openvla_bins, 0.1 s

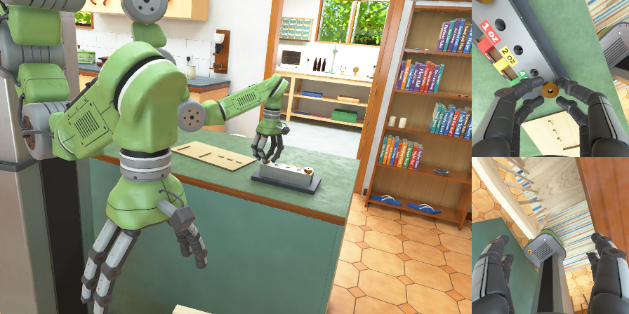R -117 160 448, -6 94 32, -72 18 -67, 126, tips 18 -74 147, 18 74 147, -18 74 147, -18 -74 147. L 110 3 1196, -9 94 33, -83 12 -54, 20, tips 18 18 146, 18 -18 147, -18 -18 146, -18 18 146. Base. Camera 474, 8 -94 -33

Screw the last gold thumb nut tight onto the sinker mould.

128 128 128 128 128 128 255 128 128 128 128 128 128 128 128 128 128 128 128 128 129 128 131 90 114 40 128 128 128 128 128 128 128 128 128 128 128 128 128 128 128
